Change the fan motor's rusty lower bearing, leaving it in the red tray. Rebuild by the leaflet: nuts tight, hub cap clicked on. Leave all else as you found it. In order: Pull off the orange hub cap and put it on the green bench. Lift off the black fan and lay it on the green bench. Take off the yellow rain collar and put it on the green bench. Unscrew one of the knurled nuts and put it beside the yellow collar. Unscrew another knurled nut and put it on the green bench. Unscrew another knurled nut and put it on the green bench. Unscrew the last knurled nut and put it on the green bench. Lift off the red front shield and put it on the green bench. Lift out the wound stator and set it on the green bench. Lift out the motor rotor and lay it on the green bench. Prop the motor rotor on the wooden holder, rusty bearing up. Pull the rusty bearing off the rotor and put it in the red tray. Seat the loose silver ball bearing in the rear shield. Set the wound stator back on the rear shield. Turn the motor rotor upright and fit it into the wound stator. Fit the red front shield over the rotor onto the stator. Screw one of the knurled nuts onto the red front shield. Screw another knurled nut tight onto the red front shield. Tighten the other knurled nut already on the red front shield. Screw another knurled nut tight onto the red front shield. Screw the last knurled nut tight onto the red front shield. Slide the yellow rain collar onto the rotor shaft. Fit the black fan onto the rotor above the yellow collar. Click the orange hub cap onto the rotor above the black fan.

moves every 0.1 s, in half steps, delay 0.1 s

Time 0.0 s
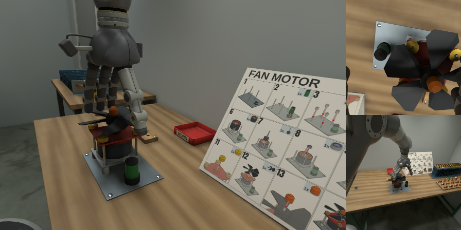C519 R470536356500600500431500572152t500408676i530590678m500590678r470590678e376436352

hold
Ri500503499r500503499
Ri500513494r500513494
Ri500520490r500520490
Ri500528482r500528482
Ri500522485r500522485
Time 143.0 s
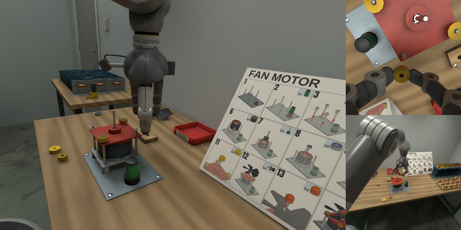C519 R489547365499600505488495599018t500475675i530594677m500516678r470594676e395453350

R566564498500490498500t500516494m500475488
R562568498498492498500t500519493m500471485
R550564499500494498500t500522491m500467482
R534558500500494498500t500524489m500463479
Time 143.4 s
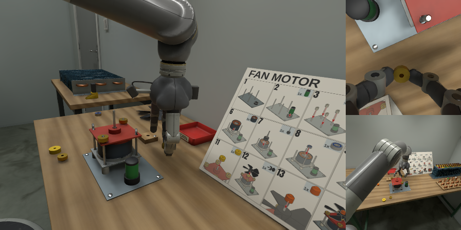C519 R503563365498600505481495598017t500475675i530594677m500515677r470595676e407470353

R516548497t500527488m500460477
R504536500t500528487m500458475
R500518500
Rt500520492m500469484r500499500
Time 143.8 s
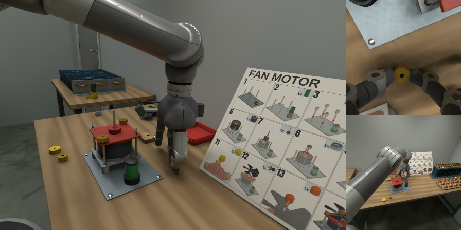C519 R504570365499600504480496598016t500476675i530594677m500516677r470595676e410475353

Rt500507498m500489496
Rt500499500m500501500r500501500
Rt500498500m500502500r500501500
R500500500t500497500m500502500
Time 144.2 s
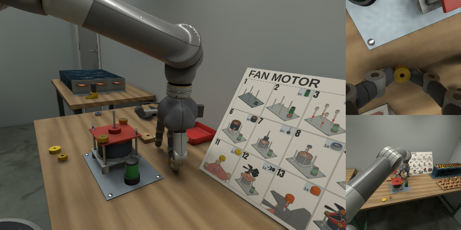C519 R504570365499600504480496598021t500474675i530594677m500519678r470595676e410475353

Rt500496500m500503499
Rt500494500i500515492m500509499r500514492
Rt500496500i500519489m500508500r500519489
Rt500499500i500520488r500523485
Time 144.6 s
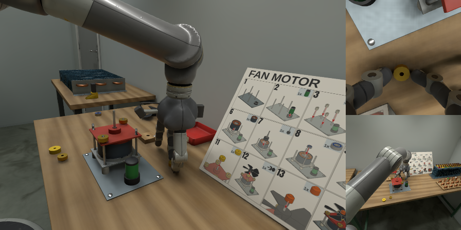C519 R504570365499600504480496598034t500469675i530608669m500526678r470609669e410475353

Rt500502500i500516489r500517488
Ri500512491r500511492
Ri500508493r500506495
Ri500505496r500503498
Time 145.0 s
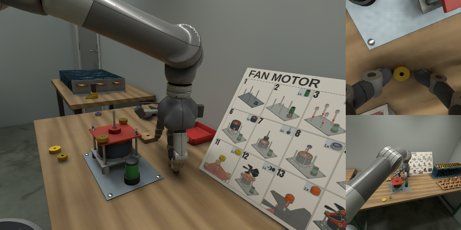C519 R504570365499600504480496598033t500471675i530622659m500527678r470624658e410475353

hold
Rr500504496
R500496500r500504497
R500482500
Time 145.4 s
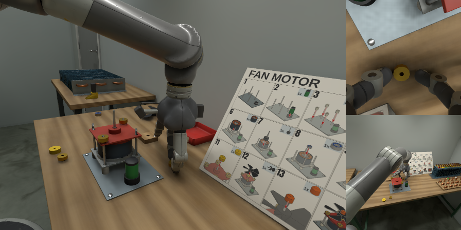C519 R504569365499600504480496598033t500471675i530625657m500527678r470623659e410475353

R496464502t500502500m500498500r500502498
R479440509t500506499i500499501m500489497r500498501e478458493
R461422519500502500500t500501500i500500499m500498500r500501500
R449422523500508500500t500509498i500499501m500487496r500498502
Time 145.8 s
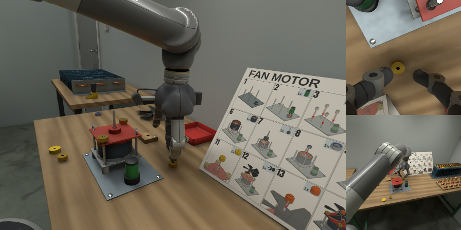C519 R498555368500600504482496598024t500474675i530623659m500521677r470623658e405466352

R446434526500518500500t500499501i500501499m500504502r500502499
R451452521500540502500t500498501i500504496
R461464517500560502500i500503497
R469474516500566502500
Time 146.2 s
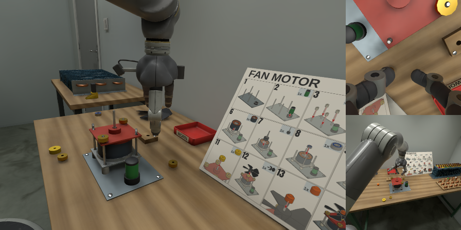C519 R489545372501600504516496599027t500474676i530622659m500524678r470624658e394451354

R471476514500566502500i500503497
R471478512500568500500m500501500
R473480514500568500500e471470514
R473480514502568502500
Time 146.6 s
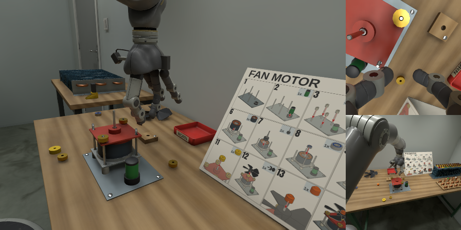C519 R483541375503600503559496581028t500473676i530622659m500525678r470624658e387443358

R475482512502568500500
R473482512500568500500
R471484516500568502500
R471486514500568502500
